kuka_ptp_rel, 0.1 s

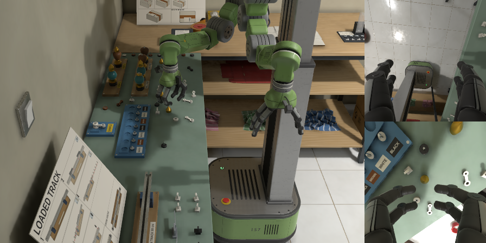R joints -47 8 34 59 135 127 -44, 400 145 57, -1 0 -100, -69 -72 1, 33, tips 18 -24 131, 18 24 131, -18 25 131, -18 -24 130. L joints 94 -31 92 56 111 158 -159, 54 565 210, 0 0 -100, 100 7 0, 126, tips 18 74 147, 18 -74 147, -18 -74 147, -18 74 147. Torso joints 747. Base. Camera 348 1728 1016, 0 -83 -56, -100 0 -1

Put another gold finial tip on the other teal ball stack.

R: PTP_REL {A1 0.00, A2 0.68, A3 -1.88, A4 -0.55, A5 1.61, A6 -2.73, A7 1.60}
R: GRIP(32.6)
